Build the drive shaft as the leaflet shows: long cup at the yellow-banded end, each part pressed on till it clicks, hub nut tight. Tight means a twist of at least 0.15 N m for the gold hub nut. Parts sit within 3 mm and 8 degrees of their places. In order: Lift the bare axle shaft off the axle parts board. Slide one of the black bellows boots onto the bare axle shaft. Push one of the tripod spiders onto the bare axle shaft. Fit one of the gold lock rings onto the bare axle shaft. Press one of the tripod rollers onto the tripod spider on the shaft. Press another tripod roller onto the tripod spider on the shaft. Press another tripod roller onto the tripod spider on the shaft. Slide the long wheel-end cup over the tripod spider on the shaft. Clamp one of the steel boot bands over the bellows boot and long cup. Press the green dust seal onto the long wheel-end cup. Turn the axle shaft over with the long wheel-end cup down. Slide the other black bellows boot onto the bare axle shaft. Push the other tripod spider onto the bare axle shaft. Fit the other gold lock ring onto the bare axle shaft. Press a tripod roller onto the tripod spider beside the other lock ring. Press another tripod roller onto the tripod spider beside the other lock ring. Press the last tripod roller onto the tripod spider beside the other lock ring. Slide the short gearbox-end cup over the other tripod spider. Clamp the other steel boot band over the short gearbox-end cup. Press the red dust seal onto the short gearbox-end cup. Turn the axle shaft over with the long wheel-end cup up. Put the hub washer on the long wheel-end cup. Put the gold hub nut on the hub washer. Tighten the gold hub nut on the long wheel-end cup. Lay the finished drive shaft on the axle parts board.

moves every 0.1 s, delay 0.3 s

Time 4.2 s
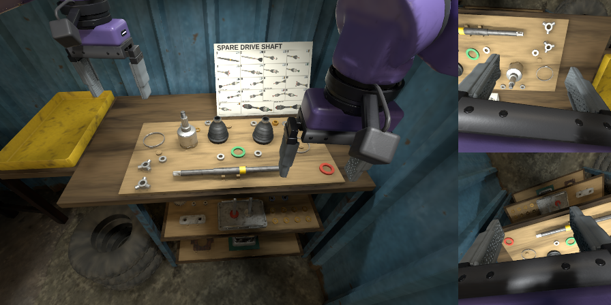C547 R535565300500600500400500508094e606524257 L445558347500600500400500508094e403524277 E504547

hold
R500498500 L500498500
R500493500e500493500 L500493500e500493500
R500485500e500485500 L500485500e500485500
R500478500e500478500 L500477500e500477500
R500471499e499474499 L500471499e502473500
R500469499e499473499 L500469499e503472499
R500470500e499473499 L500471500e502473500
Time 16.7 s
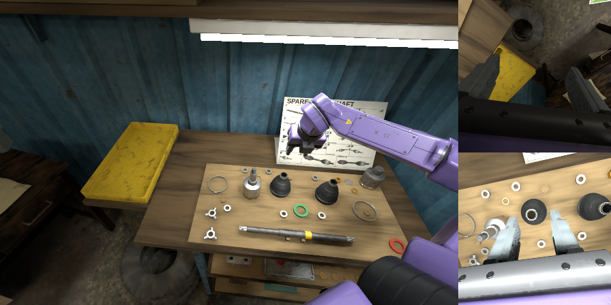C545 R557620371504593536599500489044e618573296 L397558307500600500408500461094e393524226 E477545

R499505491497491497500 L508508501496495494500
R500512480493481495500 L517518502491488487500
R500519470490471492500 L526528504486482480500
R500524462487463491500 L532536506482476475500
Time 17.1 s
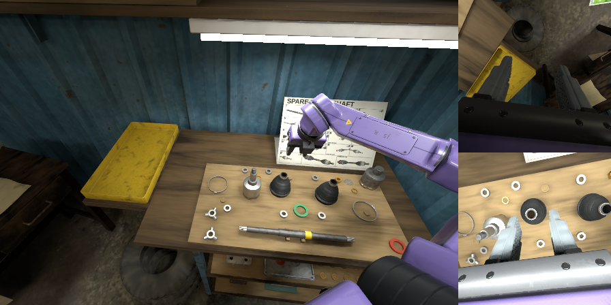C545 R557621370503594535600499492041e618573296 L397559307501600499409501459062e393524226 E477545

R500527458485458491500 L534541508480472473500e495516526
R500527456484456492500 L533546509480469473500e489522522
R500527455484455494500 L531549510480468473500e484526516
R500527454485455496500 L529552511481467473500
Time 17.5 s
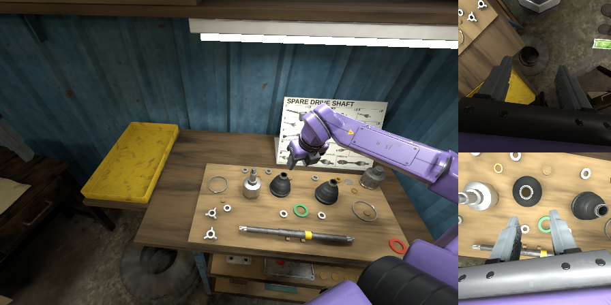C545 R557627360502597524596491527041e619577293 L406569308526595485422512439062e394525232 E477545

R500527454485455498500 L527554513483467472500
R501527455486455501500 L525557514485468470500
R501527457486457502500 L523560516487468469500
R500528462488462503500 L521563517489470467500
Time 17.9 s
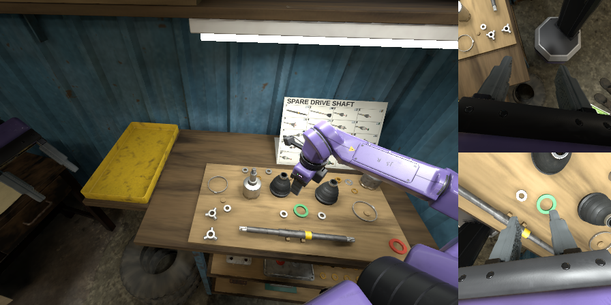C545 R557637344500600507566495575041e621584288 L418586312562576481456514411062e390533239 E477545

R500528469490470503500 L518565517492472465500
R500523479494481502500 L515566517496475463500
R500517489496491501500 L514563517499479464500
R500509496 L517551516501484471500
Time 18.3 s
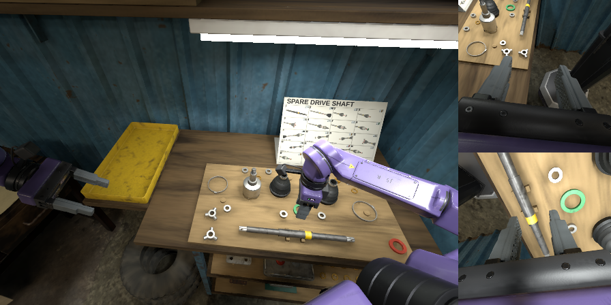C545 R557647330499600491522509597041e623588283 L426607318589545499495507400062e382547241 E477545

L520536513501489479500
L519520509501493488500
L515509505
L508502502
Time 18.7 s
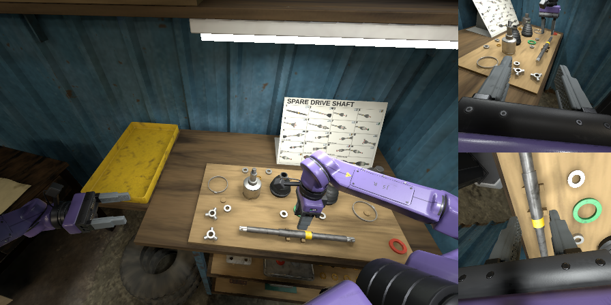C545 R557652326499599486510514598041e623588282 L432628324598507520520501402062e378571245 E477545

hold
hold
hold
hold
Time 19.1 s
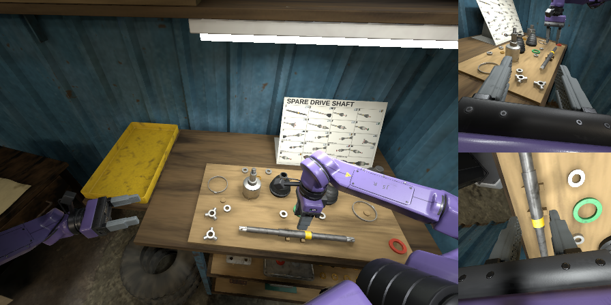C545 R557653326499599486510514598041e623588282 L436631325597500524524500403062e379578248 E477545

R500503499
R500507499
R500517497
R500526496501500500500
R499533495
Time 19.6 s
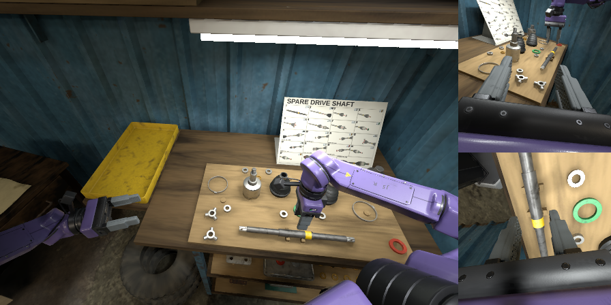C545 R557653326499599486510514598041e623588282 L436631325597500524524500403062e379578247 E477545

R499534495
R500531495
R500526496
R500520497
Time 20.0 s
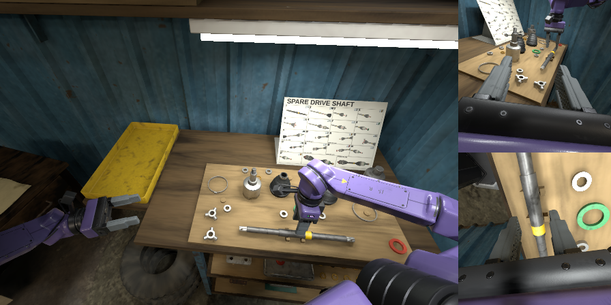C545 R557661324499599486510514599041e623588283 L436631325597500524524500403062e379578247 E477545

R500515498
R500510498
R500507499
hold
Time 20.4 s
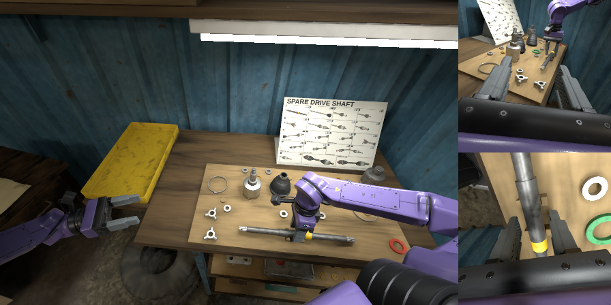C545 R557671323499599486510514599041e622585286 L436631325597500524524500403062e379578247 E477545

R500501500500500500460
hold
hold
hold
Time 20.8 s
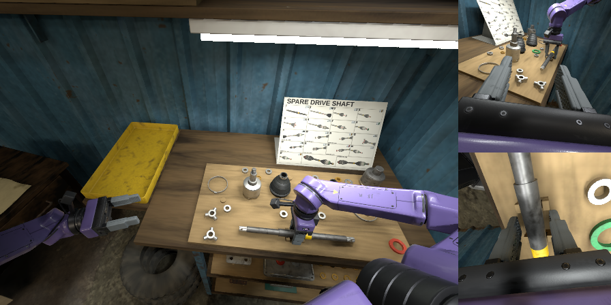C545 R557674323499599487510514599041e621584288 L436631325597500524524500403062e379578247 E477545

hold
R499497500
R499494500
R499485500
R497475502
R491466507
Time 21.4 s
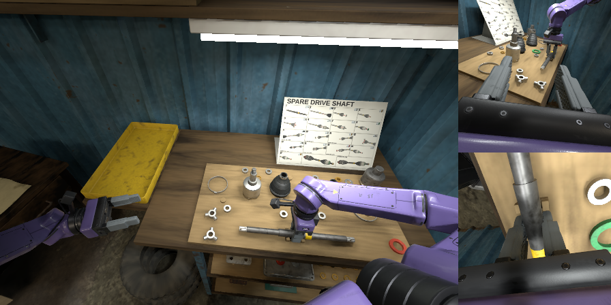C545 R557674322499599486510514599025e621584288 L436631325597500524524500403062e379578247 E477545

R485458513
R478456521501499500500
R473457526502497501500
R466462529507492502500
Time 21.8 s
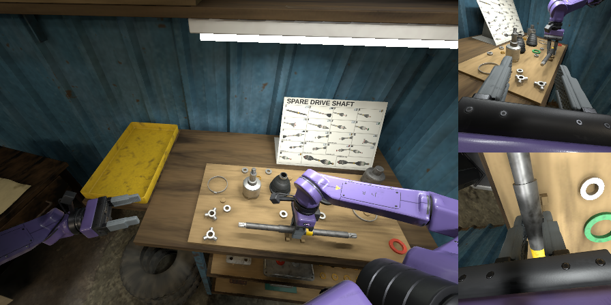C545 R555666324499599486510514599025e621586286 L436631325597500524524500403062e379578247 E477545

R459465530512486504500
R453469531516480505500
R449471532518476506500
R448472532520475507500
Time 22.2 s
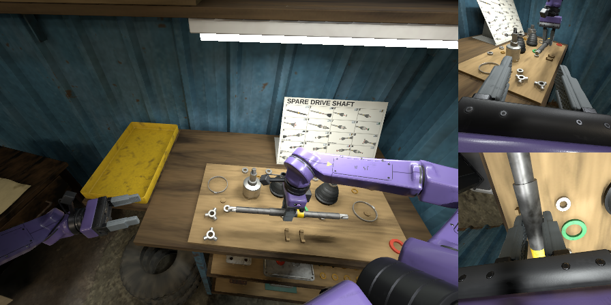C545 R545653332498600491505509599025e617575295 L436631325597500524524500403062e379578247 E477545

R448472531520474507500
R450473528521474507500
R451474524521474506500
R453476520521474505500
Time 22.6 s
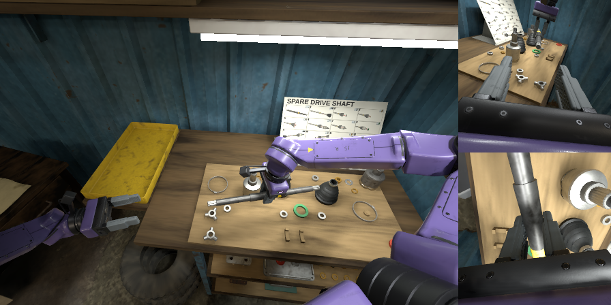C545 R531645343492599508480491598025e608563307 L436631325597500524524500403062e379578247 E477545

R454476518521474504500
R455477515521474504500e483494510
R456477513521474504500
R459478510522474504500
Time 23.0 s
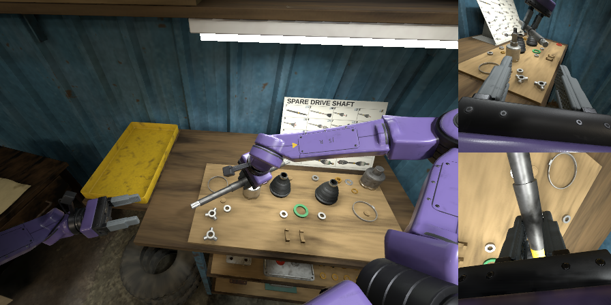C545 R511636353479593529450464579025e599556312 L436631325597500524524500403062e379578247 E477545

R461479506523475503500
R462480503523475502500
R462481500523475502500
R463483498523476502500
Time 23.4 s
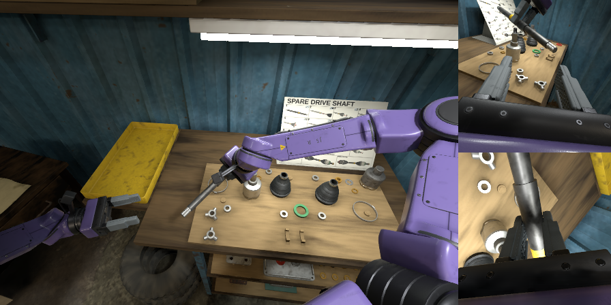C545 R497630357464583543431445548025e593554316 L436631325597500524524500403062e379577247 E477545

R465483495525477502500
R467485491526478501500
R469485487526479501500
R470487484527480501500
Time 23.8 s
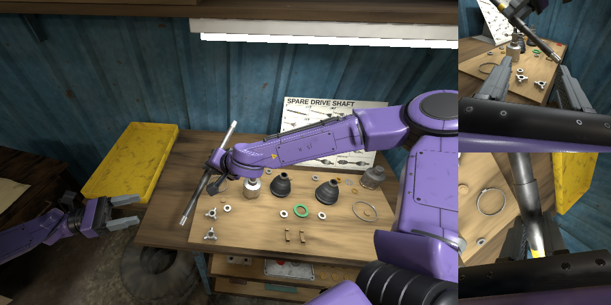C545 R483625358449569551423437509025e588553319 L436631325597500524524500403062e379577247 E477545

R471487482528482501500
R473490478529484500500e483513510
R475490475530487499500e478513511
R477492471530489499500e470511511
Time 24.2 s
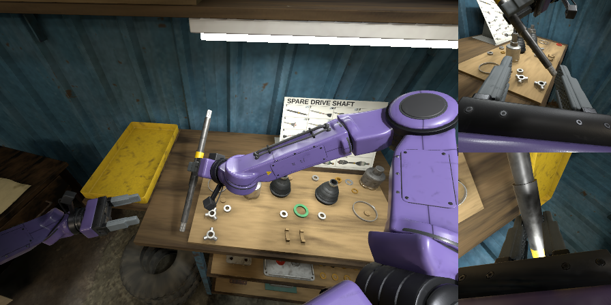C545 R474622355437554556425439475025e583555322 L436631325597500524524500403062e379577247 E477545

R478493468531491498500e462507511
R480495465531495497500e453505511
R483497464531499496500
R485498463529503496500
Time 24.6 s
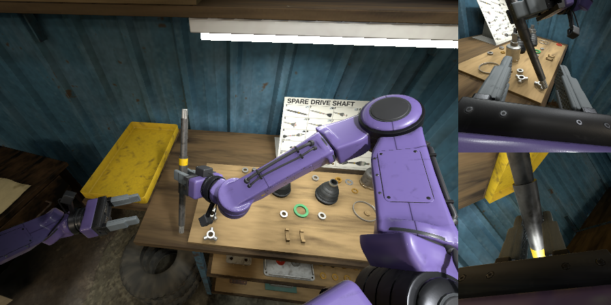C545 R463619346427531562432459440025e575559326 L436631325597500524524500403062e379577247 E477545

R486502466527504496500
R487508476520504497500
R488514488512502498500
R490519499505501499500
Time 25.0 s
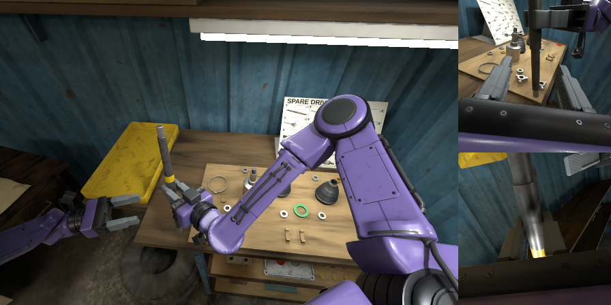C545 R458619334428509569431488429025e557560329 L436631325597500524524500403062e379577247 E477545

R493520505
R495515506
R497509503501500500500
hold
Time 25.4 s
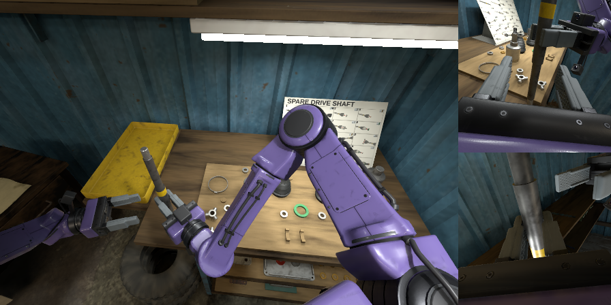C545 R453624331430501572428500430025e540565329 L437631325597500524524500403062e380577247 E477545

hold
hold
hold
hold
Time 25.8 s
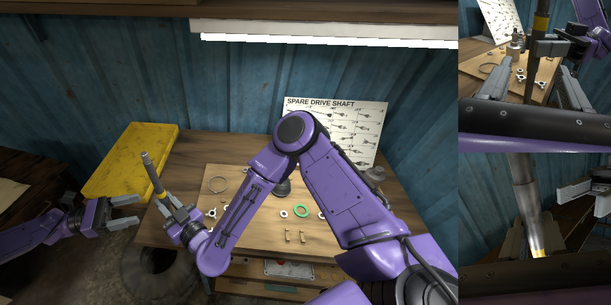C545 R452628332430501572428500430025e538568328 L436631325597500524524500403062e379577247 E477545

hold
hold
R501496499501500501500
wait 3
R500500499501500501500
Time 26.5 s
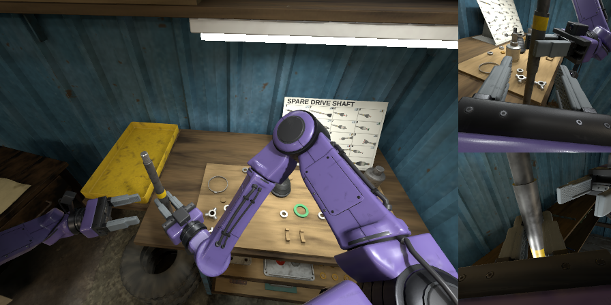C545 R452628332430501572428500430025e538568328 L436631325597500524524500403062e379578247 E477545

R499503499502500501500
R499505499502500501500e497508500
R499505499502500501500
hold
R500500499501500501508
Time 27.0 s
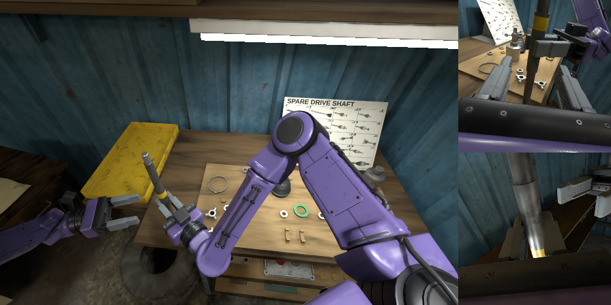C545 R452628332430500572428500430025e537569328 L436631325597500524524500403062e379578247 E477545

hold
R501499499
R501502499
R501507500
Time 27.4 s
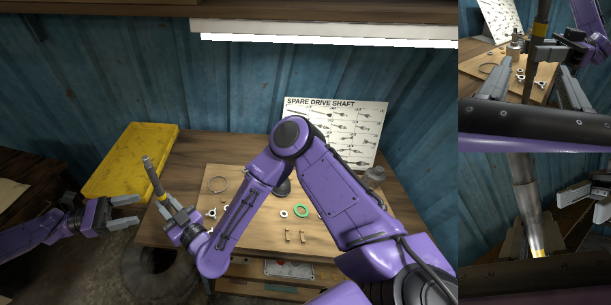C545 R452630332430498572428501430025e536571328 L436631325597500524524500403062e379577247 E477545

R500514500
R500521499
R501526500
R501528500 L499500502500500500494
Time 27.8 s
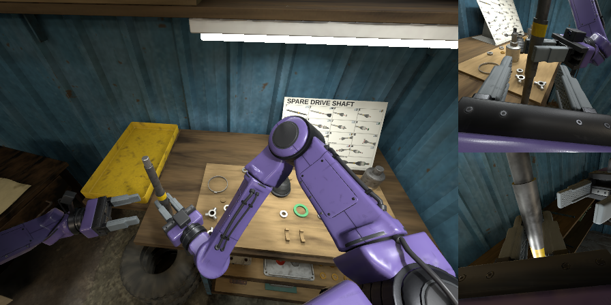C545 R451630332430497572428501430025e535571329 L436631325597500524524500403062e379578247 E477545

R501525500 L501500502
R501520500 L505500502
R501514500498500498500 L511500503
R501508500 L518500505
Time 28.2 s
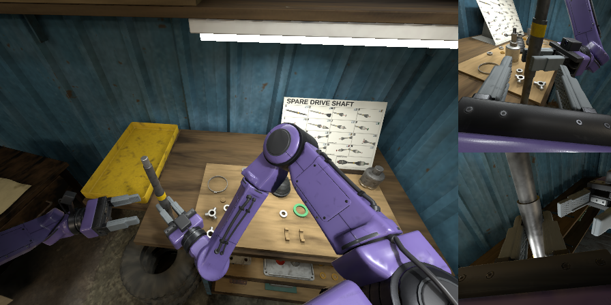C545 R451636333430495571428501430025e533576328 L436631326597500524524500403056e379578248 E477545

L523499507
L525499507
L524499507
L523500506
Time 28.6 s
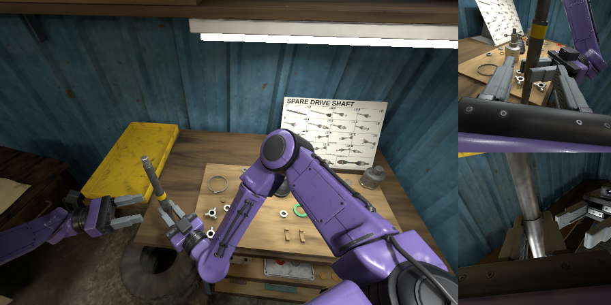C545 R451640332430496571428501430025e532578328 L440631326597500524524500403056e380577249 E477545

L521500505
L520500505
L519500505
L517500504
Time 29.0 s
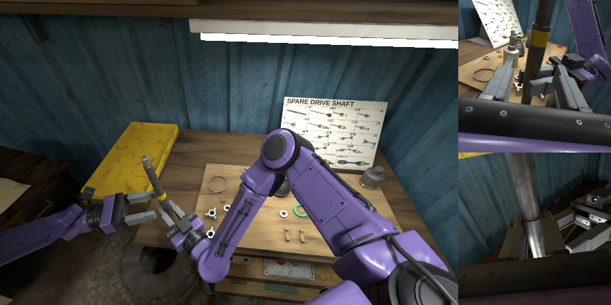C545 R451640332430497571429501430025e532578328 L448630329597500524524500403056e382577252 E477545

L512500503
L507500502
L503500502
hold
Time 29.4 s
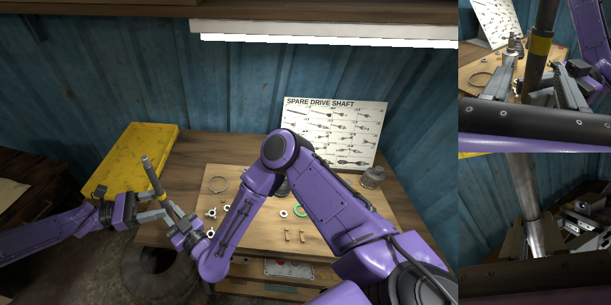C545 R451640332430497571429501430025e532578328 L454631330597500524524500403056e384578254 E477545

hold
hold
L500500500500500500460
L500500500500500500460
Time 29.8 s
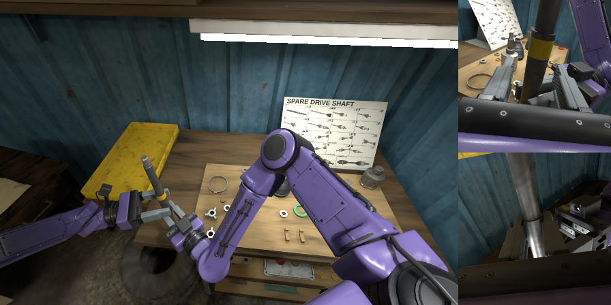C545 R451640332430497571429501430025e532578328 L457630331597500524524500403056e384578255 E477545

L499500500500500500460
L499500500500500500490
L499500500500500500490
L499500500500500500490
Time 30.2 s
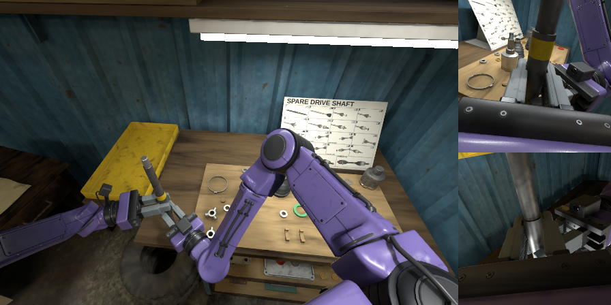C545 R451640332430497571429501430025e532578328 L457630331597500524524500403025e384578255 E477545

R501503500
hold
hold
L500500500
hold
hold
R500499500500500500500
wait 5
R500498500
hold
R500500500500500500527
hold
hold
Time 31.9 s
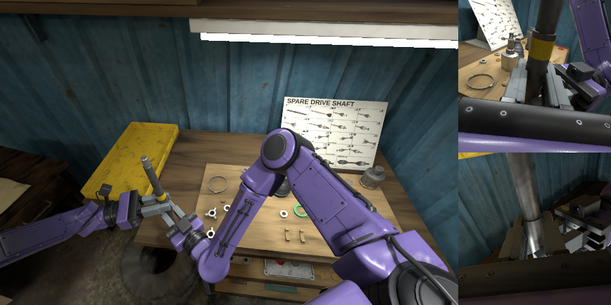C545 R451640332430497571429501430025e532578327 L457630330597500524524500403025e384578255 E477545

hold
R501501499
R504503496
R509505491
R518505482499500500500
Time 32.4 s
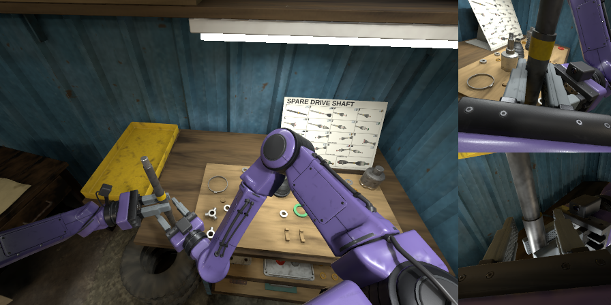C545 R451640332430497571429501430052e532578328 L457630331597500524524500403025e384578255 E477545

R526504476498500501500
R530503477493499505500
R531505485486498511510
R529507497477496518500
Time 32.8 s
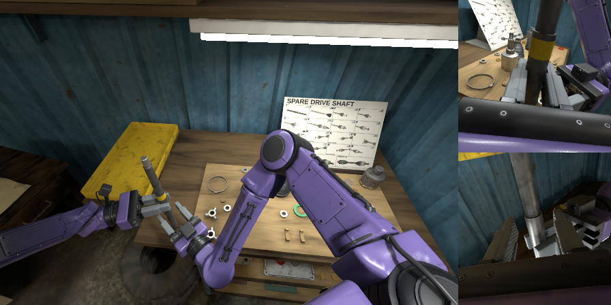C545 R455642328430498571429501430052e532579327 L457630331597500524524500403025e384578255 E477545

R527509508470494523500
R527508514466494526500
R529507517464495527500
R532506517463497527500
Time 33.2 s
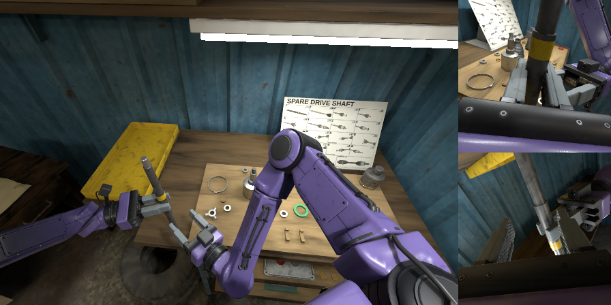C545 R466644324428501569433477430062e537579329 L457630331597500524524500403025e384578255 E477545

R535505517463499526500
R538504517462501526500
R541502518462502526500
R544501518462504526500
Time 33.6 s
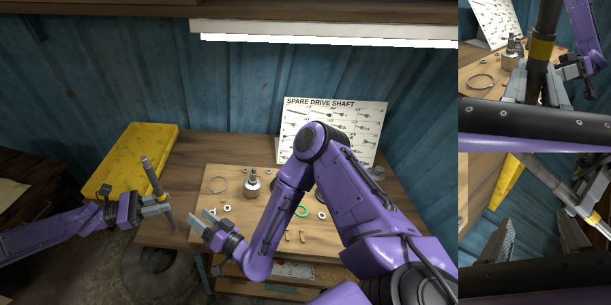C545 R476646329423505564452430447062e550576331 L457630331597500524524500403025e384578255 E477545

R546499518462505525500
R549498518462507525500
R551497519462508525500
R553496519463510526500
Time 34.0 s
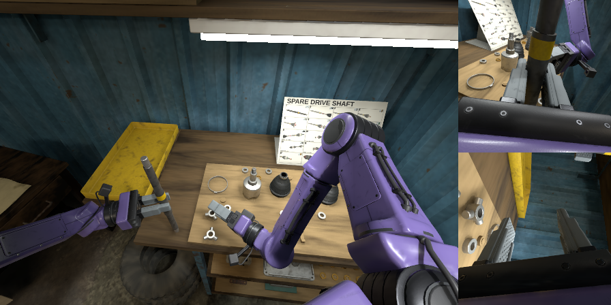C545 R491647335422510562478403488062e564571331 L457630331597500524524500403025e384578255 E477545

R555496519464512526500
R557495519464514526500
R558493519465515526500
R560492519466517527500
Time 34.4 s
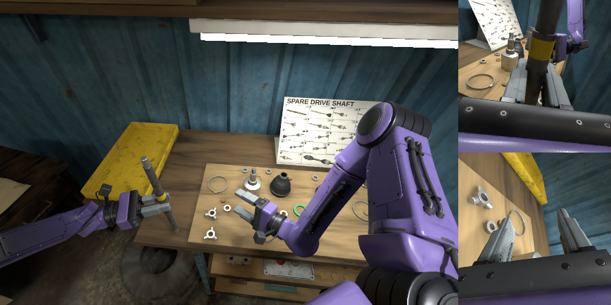C545 R509646342425515564509406533062e578562326 L457630331597500524524500403025e384578255 E477545

R562492520467518527500
R563491520468520527500
R564491520470521527500
R562491520472522526500
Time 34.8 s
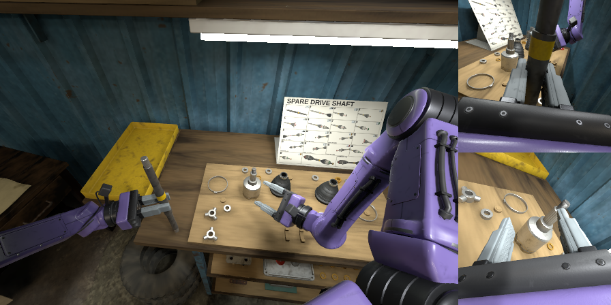C545 R527644347430520568539431561062e585552320 L457630331597500524524500403025e384578255 E477545

R557495519475520524500
R541505519481516518500
R524514517488511512500
R509517513
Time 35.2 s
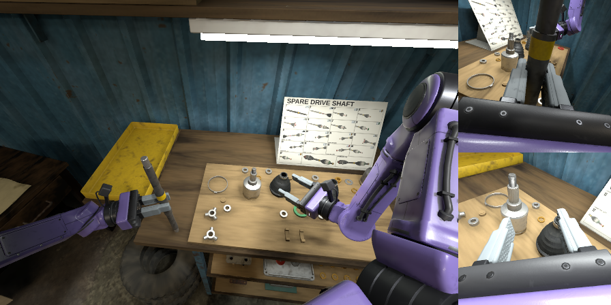C545 R552641354441527576574480564062e584543317 L457630331597500524524500403025e384578255 E477545

R501513508
R499507503
R499502501500500500500
hold
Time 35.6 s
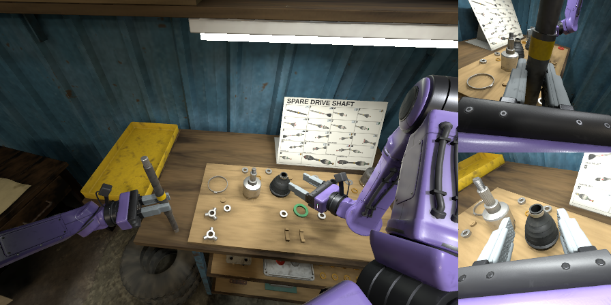C545 R560645359446530579583500556062e583544317 L457630330597500524524500403025e384578255 E477545

hold
hold
hold
hold
R499501500
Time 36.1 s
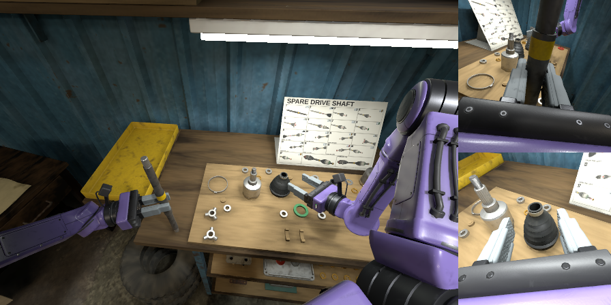C545 R560646360446530579583500556062e584546318 L457630331597500524524500403025e384578255 E477545

hold
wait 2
R500500501
R498500503
R495502507
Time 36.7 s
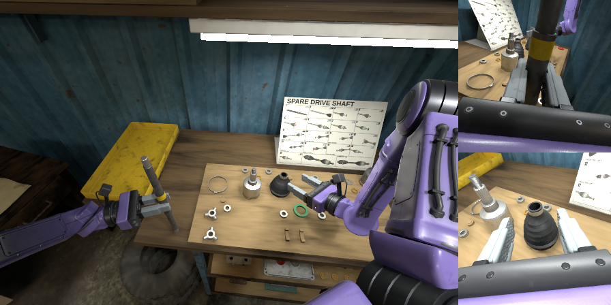C545 R560647360446530579583500556062e584546318 L457630331597500524524500403025e384578255 E477545

R489504515
R485506523
R481508527
R481508527
R483507523
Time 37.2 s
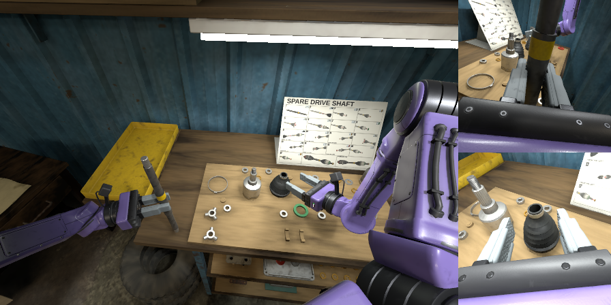C545 R558647363446530579583500556062e583547319 L457630331597500524524500403025e384578255 E477545

R488505517
R493504511
R496502506
hold
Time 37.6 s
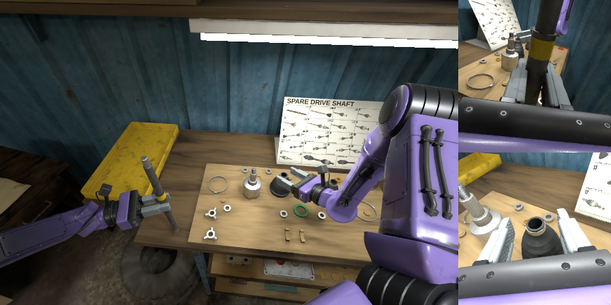C545 R552650372446530579583500556062e579550322 L457630330597500524524500403025e384578255 E477545

R499500501499500500460
R500500500499500500460
R500500500500500500462
hold
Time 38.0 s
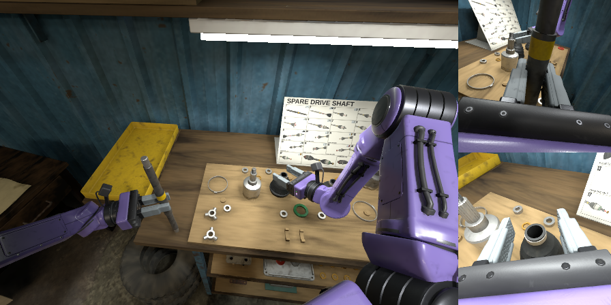C545 R550651375446530579583500556062e578551323 L457630331597500524524500403025e384578255 E477545

R500499500
R500496500
R500490500
R499479500501500499500
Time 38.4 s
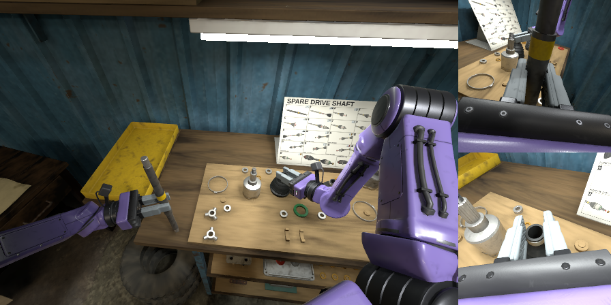C545 R550651375446531579583500556026e578551323 L457630331597500524524500403025e384578255 E477545

R497468499502498498500
R490459499508491495500
R483456499515483491500
R475457500522476487500
